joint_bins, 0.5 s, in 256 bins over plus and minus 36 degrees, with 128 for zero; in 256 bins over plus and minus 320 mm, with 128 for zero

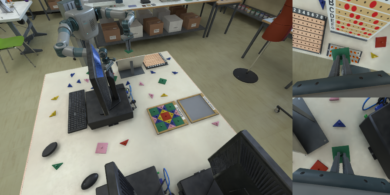R joints 87 49 -92 85 -95 78 -154, 706 -364 73, 14 3 -99, 18 -98 0, 11. L joints 93 12 -85 79 92 -96 49, 661 0 179, 0 1 -100, -31 -95 -1, 11. Torso joints 594. Base. Camera 1513 -1084 959, -32 56 -76, 86 50 0

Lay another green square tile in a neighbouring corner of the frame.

152 138 134 189 143 151 145 13 129 128 127 127 129 129 128 13 128 128 128 128
